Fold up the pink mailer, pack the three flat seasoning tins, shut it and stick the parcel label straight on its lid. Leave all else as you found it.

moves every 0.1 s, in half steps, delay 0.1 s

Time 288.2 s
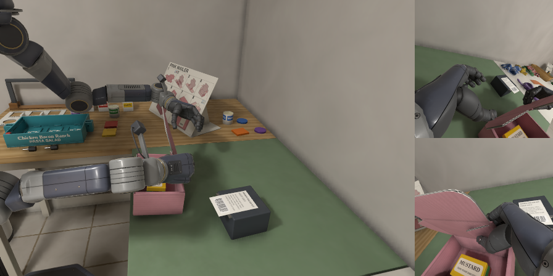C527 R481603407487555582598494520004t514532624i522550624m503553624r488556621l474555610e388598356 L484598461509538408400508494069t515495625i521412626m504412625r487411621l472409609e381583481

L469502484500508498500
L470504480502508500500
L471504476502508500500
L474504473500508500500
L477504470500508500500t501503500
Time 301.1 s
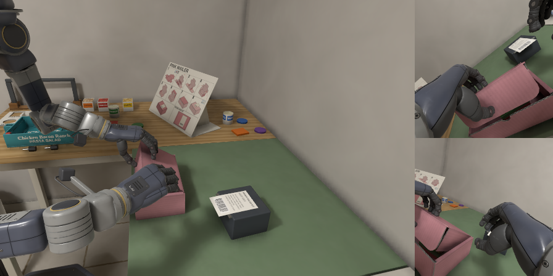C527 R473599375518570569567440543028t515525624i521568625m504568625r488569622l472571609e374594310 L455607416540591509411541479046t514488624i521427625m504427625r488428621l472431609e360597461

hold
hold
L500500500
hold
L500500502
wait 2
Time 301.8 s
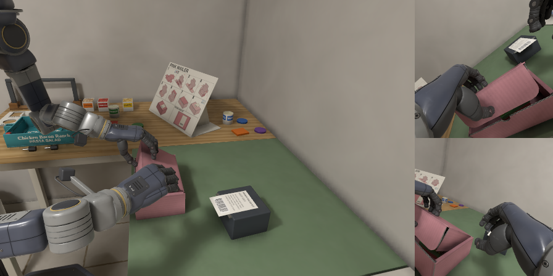C527 R473599375518570569567440543028t515525624i521568625m504568625r488569622l472571609e374594310 L456607417540591509411541479045t513487624i521427625m504427625r488429621l472431609e360597461

L500500500t502484500
hold
Lt502486499m500503499
Lt501492499i499504500m500504499
hold
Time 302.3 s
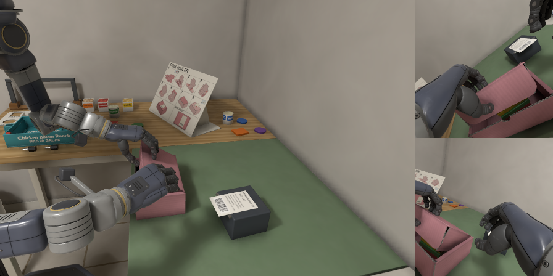C527 R473599375518570569567440543028t515525624i521568625m504568625r488569622l472571609e374594310 L456607417540591509411541479039t514481625i521427625m504427625r487429621l472431609e360597461

Li500504500
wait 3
L496506499501500496500
L492512500502500492500
L492516500502500490500
L492516498503500488500
L492516498503500488500
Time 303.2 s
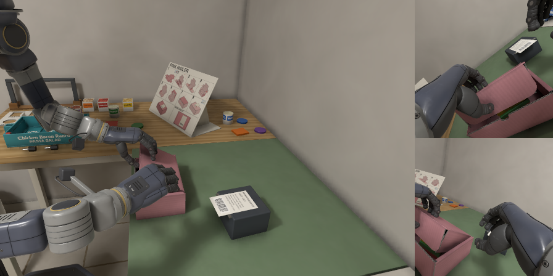C527 R473599375518570569567440543028t515525624i521568625m504568625r488569622l472571609e374594310 L455608416544589511413546480039t514481625i521428625m504427625r488429621l472431609e361595466

L492516500502500490500
L492518500502500490500
L492516498500500490500
L494510499
hold
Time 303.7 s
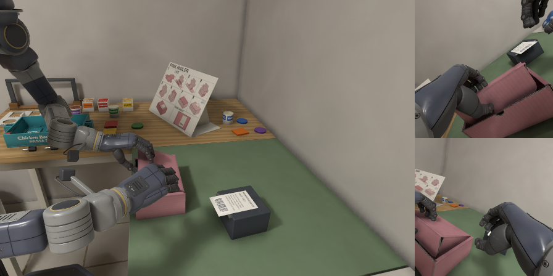C527 R473599375518570569568440543028t515525624i521568625m504568625r488569622l472571609e374594310 L454612416554583512419555481038t514481625i521428625m504427625r488429621l472431609e363593472

hold
hold
L496502501498498516500t500496500i500502500m500502500
L492500500495498530500t500501500i500501500m500501500e484516465
L494496501491500535500t500501500i500499500m500499500r500498500l500498500e479522450
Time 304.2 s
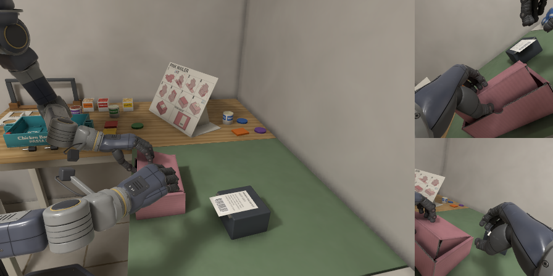C527 R473599375518570569567440543028t515525624i521568625m504568625r488569622l472571609e374594310 L453612416547587512415549480040t514482625i521427626m504426626r488429621l472431609e362593471

L498494501492500533500t500502500i500497500m500498500r500497500l500497500
L498496500493500527500t500504500i500496500m500497500r500495500l500495500
L496500499495500521500t500506500i500495500m500495500r500494500l500490500
L496500499496500517500t501503499r500496500e461514398
L500500500496500516500t501500499m500496500
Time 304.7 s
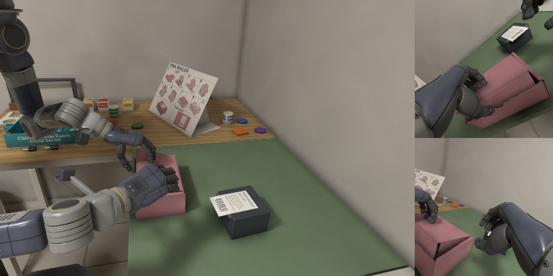C527 R473599375518570569567440543028t515525624i521568625m504568625r488569622l472571609e374594310 L451612416523597506406524477050t514487625i521422626m504421625r487422621l472422609e357599453

L498506501495500519500
L498508501496500526500t500499500m500499500
L501506502496500526500t500499500
L501506502494500523500m500502500
L498510501495500519500
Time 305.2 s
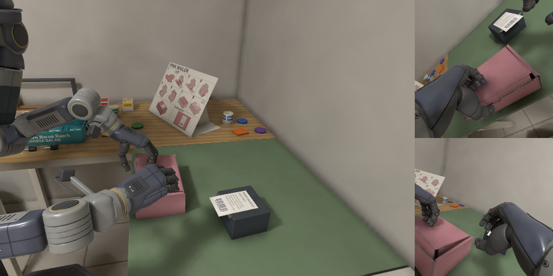C527 R473599375518570569568440543028t515525624i521568625m504568625r488569622l472571609e374594310 L451613415503600501403503477051t515485624i521421626m504418625r487422621l473419609e352596416

L496514501497500514500m500502500
L496516501498500510500
L496518501499500506500i499502499
L498514501499500504500m500502500
L498512501
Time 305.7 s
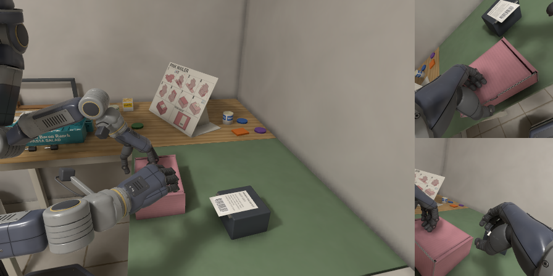C527 R473599375518570569568440543028t515525624i521568625m504568625r488569622l472571609e374594310 L450617415492600498403492477049t515485624i521421625m504421625r487422621l473419609e357593409

L498510501
hold
Li500501501
hold
Li500500501
R504504501497506497500t500494500i500506500m500506500r500506500l500506500 L495496503t500495500i500505500m500505500r500505500l500504500
R516514504491514494500 L495470505500500500500
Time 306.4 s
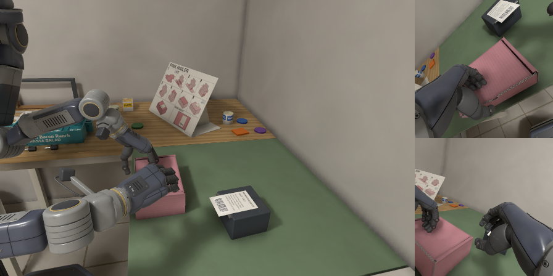C527 R473599375518570569567440543028t515525624i521568625m504568625r488569622l472571609e374594310 L450617415493600498403493477048t515485624i521422625m504422625r487422621l473419609e356593409

R523516506489518493500 L497454520500504490500t500495500i500505500m500505500r500505500l500504500
R521516507489516493500 L496464542504510476500t500496500i500504500m500505500r500505500l500505500
R517514506489516493500 L494478558506514468500t500496500i500504500
R513510505493514494500 L495484552503512472500t500498500i500501500m500501500l500504500e460530620
R511506505495510497500 L501484539501510478500t501488497i500506499m500503499l500502500e471512567
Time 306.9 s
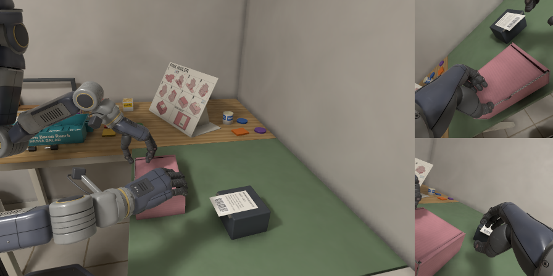C527 R479604376531574560570440538039t515520624i521574625m504574625r488575622l473577609e373594312 L450610423507600501402507484033t515478625i521429625m504430625r487430622l473426609e352597420

R510508502495508497500 L503488530500510482500t500497499i500501500m500501500e470496497
R508508500495506497500 L499494529502510484500t500491498i500505499m500503499e469488457
R506508499497506497500 L497496530504508484500t499505502i501498501m500499501e474484448
R508506502497508497500 L498496534504508484500e481486460
R515510506493512496500 L501494556505522489500i500497501e506504518
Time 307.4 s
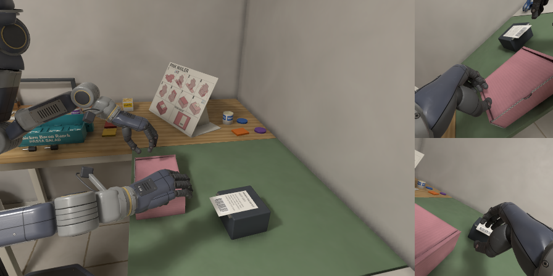C527 R482606376538575554571439536039t515520624i521574625m504574625r488575622l473577609e373595313 L451607432525597501403525493022t515470623i521433625m504432625r487430622l473428609e344597421

R523518508489516493500 L506490576505540495500t500502500
R527520509488520491500 L513486581507550506500
R527520509486522490500 L513486571508552516500
R527522509485522492500 L512488561509552523500
R527522507487520493500 L511488554508550525500
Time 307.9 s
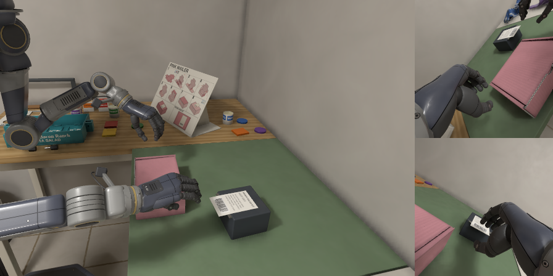C527 R489611377550577539572438530039t515520624i521574625m504574625r488575622l473577609e373597321 L454604450524597497407523529030t515476624i521431626m504431626r487430622l473428609e355600444

R526520504488520491500 L512488550508546525500
R524520504488520491500 L511488548508544525500
R518512502491514494500 L508490535506532518500
R508504500495506497500 L504494516504514507500
L500498502
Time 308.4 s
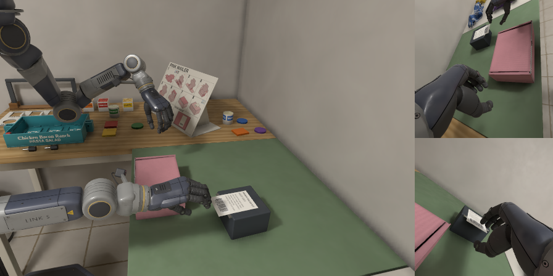C527 R496616378561576522573436524039t515520624i521574625m504574625r488575622l473577609e374599331 L456602464501600499424501565030t515476624i521431626m504431626r487430622l473428609e372589475

R497498497 L497498497500500500500
hold
hold
hold
hold
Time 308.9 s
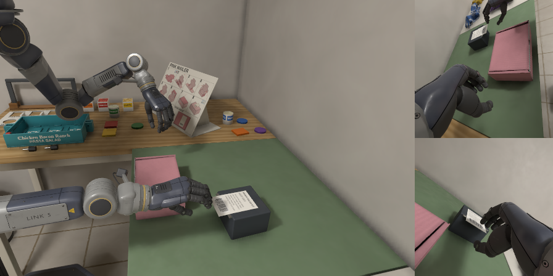C527 R497616378561576520572435524039t515520624i521574625m504574625r488575622l473577609e375599332 L456602464500600500425500566030t515476624i521431626m504431626r487430622l473428609e373588476

L499498496
hold
hold
hold
R521510507t500506500i500495500m500495500r500495500l500494500
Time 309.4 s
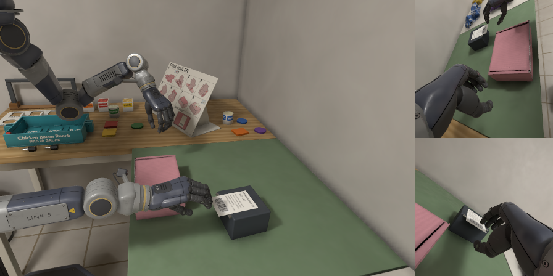C527 R497617378561576520572436524039t515520624i521574625m504574625r488575622l473577609e375599332 L456602464500600500425500566030t515476624i521431626m504431626r487430622l473428609e373588476

R542518514
R547516518t500505500i500496500m500495500r500495500l500494500
R542508514t500504500i500496500m500495500r500494500l500495500
R536502511t500504500i500496500m500495500r500495500l500495500
R531500510t500504500i500495500m500495500r500494500l500495500
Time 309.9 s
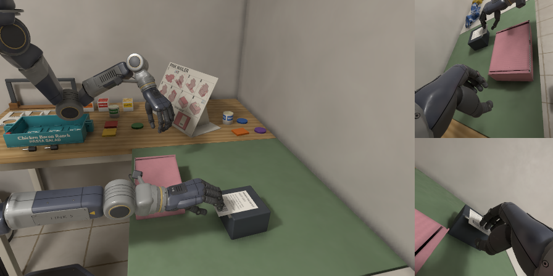C527 R506620382561577520573436524027t515526624i521568625m504568625r488568622l473569609e382600340 L457602464500600500425500566030t515476624i521431626m504431626r487430622l473428609e373588476

R517498504t500504500i500495500m500495500r500494500l500495500
Rt500504500i500495500m500495500r500494500l500495500
R498500500t499504500i500495500m500495500r500494500l500495500
Rt499504500i500495500m500495500r500494500l500495500
Rt500505500i500495500m500500499r500494500l500495500
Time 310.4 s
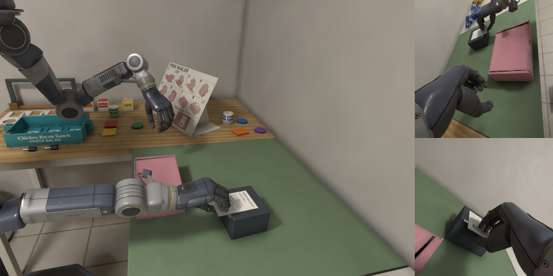C527 R511620383561576520572435524014t515531625i521560625m504561626r488558622l473561609e387600343 L456602464500600500425500566030t515476624i521431626m504431626r487430622l473428609e373588476

Rt500501500i500495500m500500499r500494500l500495500
Rt500503499i500499500m500497499r500499499
Rt501510497i499496498m500496499r500497499
hold
Rr500498499
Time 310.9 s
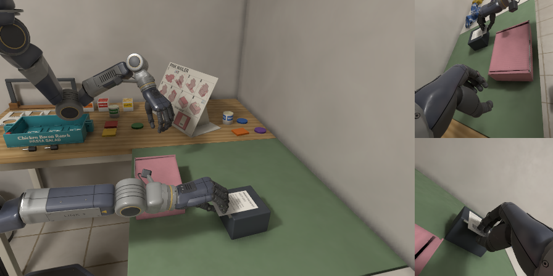C527 R511620383562576520572435524010t515533625i521557626m504559625r487554622l473555609e386600343 L456602464500600500425500566030t515476624i521431626m504431626r487430622l473428609e373588476

Ri500498499r500497499
hold
Rt501506498
Rt501507498i500497499
Rt501508498m500497499
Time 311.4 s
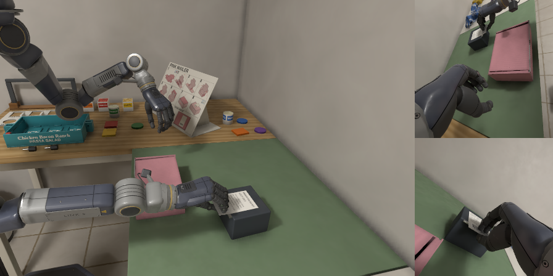C527 R511619383562576520572435525007t515535624i521556625m504558625r487554622l473555609e386600343 L456602464500600500425500566030t515476624i521431626m504431626r487430622l473428609e373588476

R499500498t501509497i500496499
R495478497t501510497
R487452495t501510497i500495498m500496499r501496498
R472426489i499492497m500497499l500499500
R458408486t500506498i499493497m500497499
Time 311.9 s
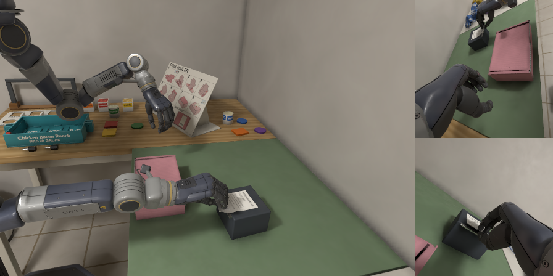C527 R510615383561576520572436525000t516542622i521555624m504556624r487551621l473555609e386600343 L457602464500600500425500566030t515476624i521431626m504431626r487430622l473428609e373588476

R446406493502502499500t501507498i499493498m500497499
R437416503504504499500t501508497i500492497l500499500
R432438525507506496500m500496499
R427460544510508492500t501509497i500492497l500499500
R425474556512510493500
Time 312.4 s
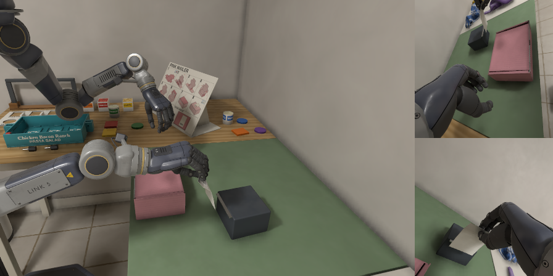C527 R495593383563575521572434520000t515543622i521553624m504555625r488550621l473553609e379600335 L456602464500600500425500566030t515476624i521431626m504431626r487430622l473428609e373588476

R426482558515512491500i499492497m501496498l500499500
R425486562515514489500i499491497
R422488567515514489500
R419488571515514489500
R419486571515514489500
